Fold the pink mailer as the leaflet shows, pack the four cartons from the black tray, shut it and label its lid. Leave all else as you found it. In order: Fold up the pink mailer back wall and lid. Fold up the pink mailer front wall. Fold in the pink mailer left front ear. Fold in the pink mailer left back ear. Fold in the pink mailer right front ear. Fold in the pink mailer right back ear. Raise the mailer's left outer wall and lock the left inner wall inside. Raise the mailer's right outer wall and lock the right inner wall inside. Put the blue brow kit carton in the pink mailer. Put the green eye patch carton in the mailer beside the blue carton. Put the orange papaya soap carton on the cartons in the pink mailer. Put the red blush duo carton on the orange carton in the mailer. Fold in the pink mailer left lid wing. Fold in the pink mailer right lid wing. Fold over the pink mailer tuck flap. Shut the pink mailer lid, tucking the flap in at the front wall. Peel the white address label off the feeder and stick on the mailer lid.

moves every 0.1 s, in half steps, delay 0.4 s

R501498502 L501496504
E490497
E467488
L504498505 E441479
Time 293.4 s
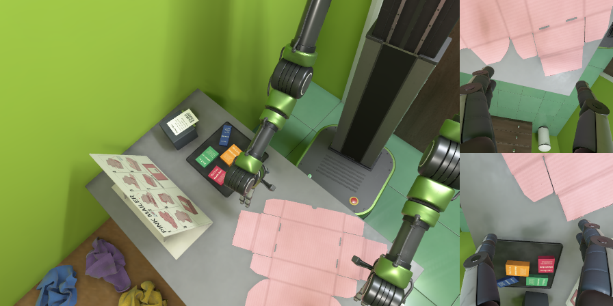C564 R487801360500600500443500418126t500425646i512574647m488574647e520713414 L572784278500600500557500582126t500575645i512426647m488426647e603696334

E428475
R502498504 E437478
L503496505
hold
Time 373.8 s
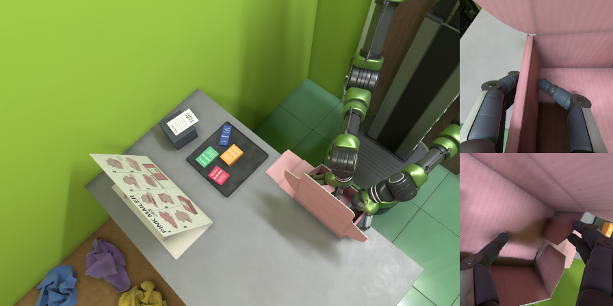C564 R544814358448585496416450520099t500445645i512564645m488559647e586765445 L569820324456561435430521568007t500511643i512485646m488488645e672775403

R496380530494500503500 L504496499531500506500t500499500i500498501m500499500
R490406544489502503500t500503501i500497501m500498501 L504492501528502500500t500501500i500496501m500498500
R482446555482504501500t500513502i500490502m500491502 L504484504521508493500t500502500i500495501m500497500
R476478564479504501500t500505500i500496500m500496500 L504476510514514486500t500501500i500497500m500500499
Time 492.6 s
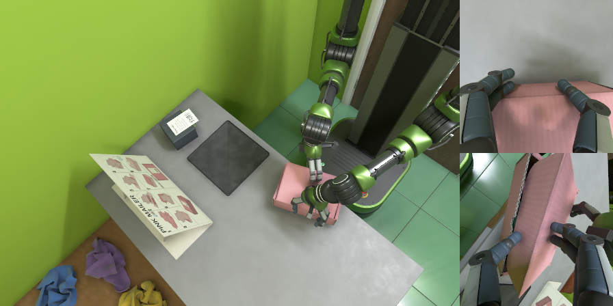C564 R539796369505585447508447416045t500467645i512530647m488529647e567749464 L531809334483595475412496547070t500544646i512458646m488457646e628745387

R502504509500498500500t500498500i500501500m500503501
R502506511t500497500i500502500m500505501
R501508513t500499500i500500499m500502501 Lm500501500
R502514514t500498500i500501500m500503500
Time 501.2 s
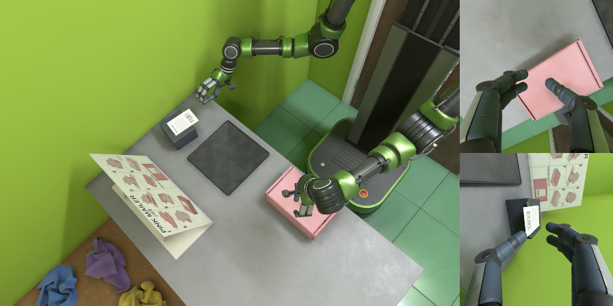C564 R434796455432531434477405478029t500476645i512523647m488523647e553748480 L522782336478597489486508599027t500523645i512479647m488479647e609733373

R477510475t500499501i500501501m500501501
R478502477t500504499i500497499m500497499
R477498475t500508497i500494498m500494498
R478498477t500499500i500500501m500500501
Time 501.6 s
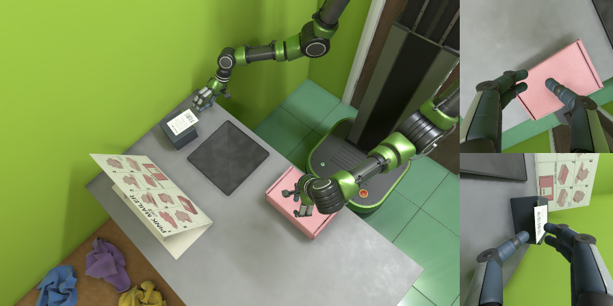C564 R428805450432531434478405479023t500480645i512520646m488520646e544746479 L522782336478597489486508599027t500523645i512479647m488479647e609733373

R484498482i500502501m500502501
hold
hold
Rt500503501i500496500m500496500
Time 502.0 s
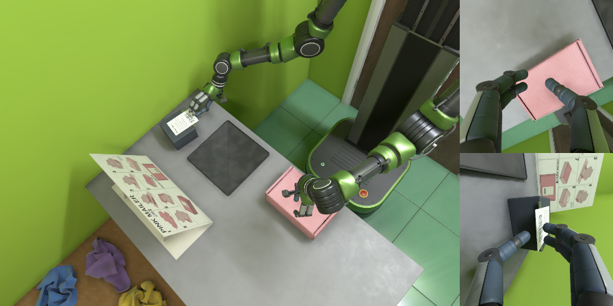C564 R424806446432531434478405479014t500485643i512516645m488516645e540744478 L522782336478597489486508599027t500523645i512479647m488479647e609733373

Ri500495500m500495500
Rt500504500
Rt500505500i500495500m500495500
Rt500505500i500495500m500495500
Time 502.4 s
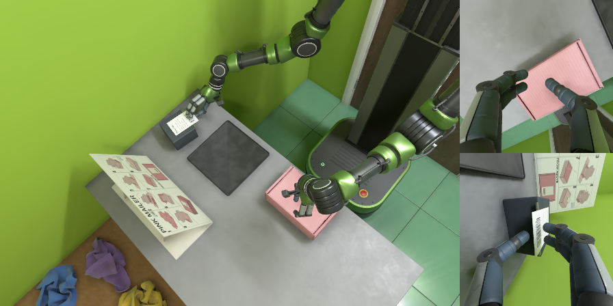C564 R422806444432531434477405478022t500480645i512519647m488519647e538744478 L522782336478597489486508599027t500523645i512479647m488479647e609733373

Rt500505500i500495500m500495500
Rt500505500i500495500m500495500
Rt500505500i500495500m500495500
Rt500505500i500495500m500495500
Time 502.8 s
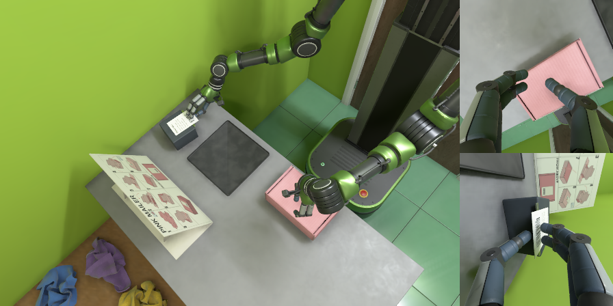C564 R422806444432531434477405478012t500485645i512513647m488513647e538744478 L522782336478597489486508599027t500523645i512479647m488479647e609733373

Rt500505500i500495500m500495500
Rt500505497i500496498m500496498
Rt500511494i500491495m500491495
R503496500t500515491i500488493m500488493
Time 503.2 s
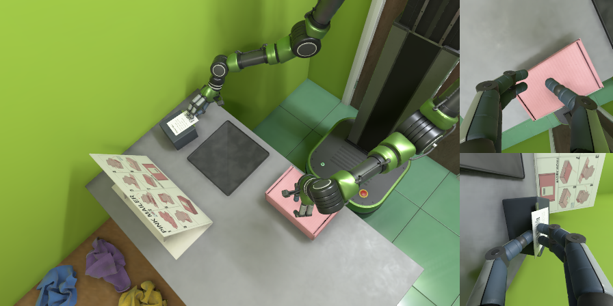C564 R422806444432531434477405478001t500490646i512508647m488508647e538744478 L522782336478597489486508599027t500523645i512479647m488479647e609733373

R508488503
R514476509t500514493i500487495m500488495
R521466514i500488495 L504498502
R526458517
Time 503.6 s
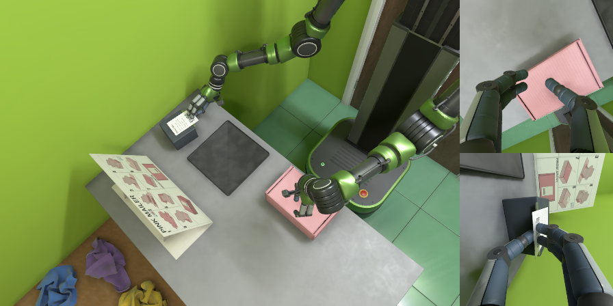C564 R422806444432531434478405478000t500492645i512507647m488507647e538743478 L522782336478597489486508599027t500523645i512479647m488479647e609733373

R529446520i500488494
R532436522
R536430524m500488494
R536426524
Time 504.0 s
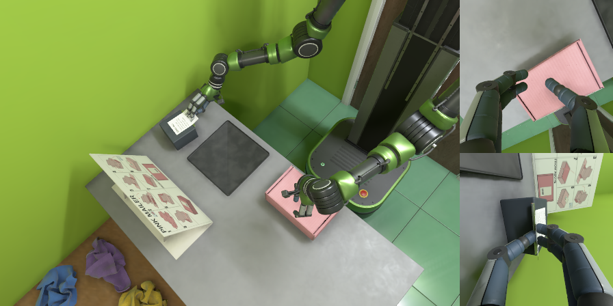C564 R424803445432531434477405478000t500494644i512506646m488506646e542745478 L522782336478597489486508599027t500523645i512479647m488479647e609733373

R528422518
R519422512
R511440506
R507466502
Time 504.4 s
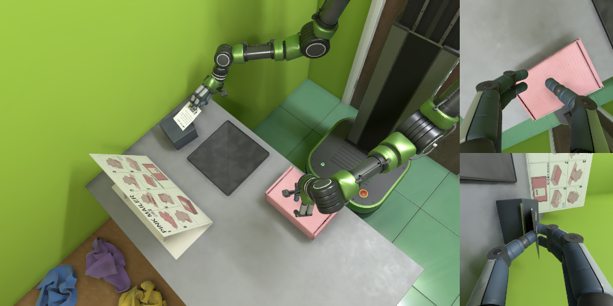C564 R429793449432532434477405478000t500494644i512506646m488506646e549747479 L522782336478597489486508599027t500523645i512479647m488479647e609733373

Rt500511495
hold
hold
hold
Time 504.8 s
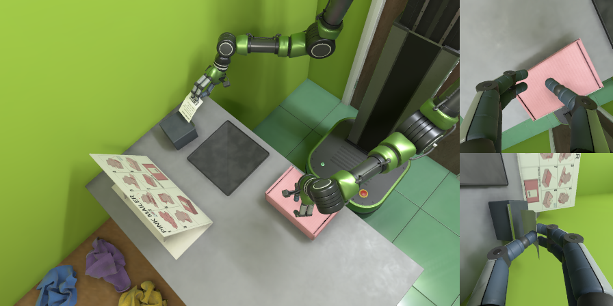C564 R431782451432531434477405478000t500494644i512506646m488506646e552748479 L522782336478597489486508599027t500523645i512479647m488479647e609733373

R503496500
R503494500
hold
hold
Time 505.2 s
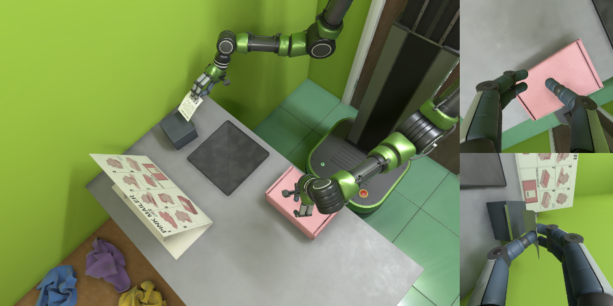C564 R431782451432531434477405478000t500494644i512506646m488506646e552748479 L522782336478597489486508599027t500523645i512479647m488479647e609733373

hold
R531496471
R562496443500498500500 L501498501
R585496418500496500500
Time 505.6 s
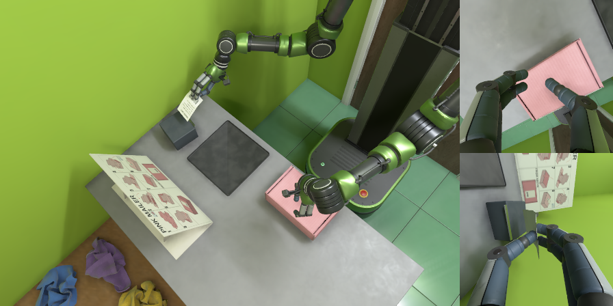C564 R431781451432531434477405478000t500494644i512506646m488506646e552748479 L522782336478597489486508599027t500523645i512479647m488479647e609733373

R594496413 L503498500
R595496412499496499500
R595496412499494499500
R594496410
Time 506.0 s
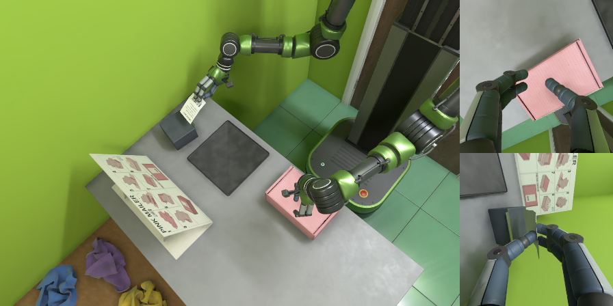C564 R438781444432532433477405478000t500494644i512506646m488506646e559749478 L522782336478597489486508599027t500523645i512479647m488479647e609733373

R594496410499494499500
R594496410
R595496412499494499500
R595498412
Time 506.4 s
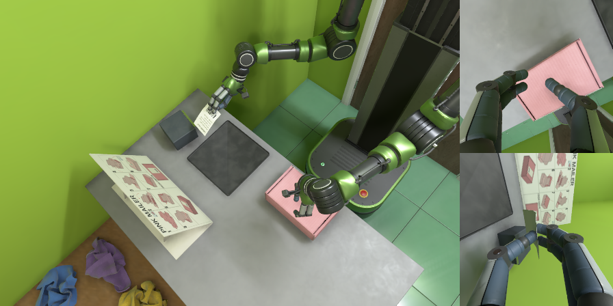C564 R453781429434532432477405478000t500494644i512506646m488506646e571750478 L522782336478597489486508599027t500523645i512479647m488479647e609733373

R595498412499494499500
R595498412
R593496412499494499500
R593496412t500510496i500487494m500488494
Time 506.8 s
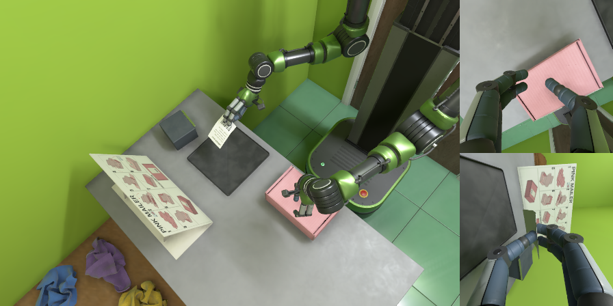C564 R468780415436532430477405477000t500494644i512506646m488506646e580750481 L522782336478597489486508599027t500523645i512479647m488479647e609733373

R593496412499494499500
R595498412
R595498412499494499500
R595498412
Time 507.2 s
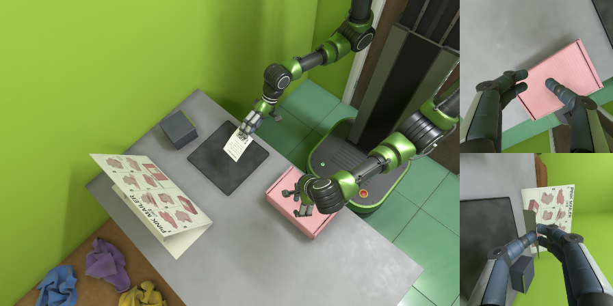C564 R483780400438533429477406477000t500494644i512506646m488506646e584749486 L522782336478597489486508599027t500523645i512479647m488479647e609733373

R595496412500494500500
R595496412500494500500
R595496412500494497500
R593498412500494497500
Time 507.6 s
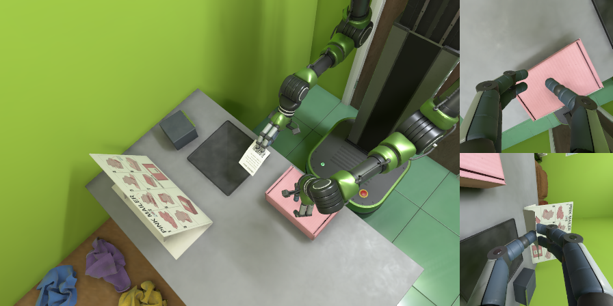C564 R498780386440533427476406477000t500493644i512506646m488506646e582749490 L522782336478597489486508599027t500523645i512479647m488479647e609733373

R593498412
R591500413499494499500
R588506419
R568520438
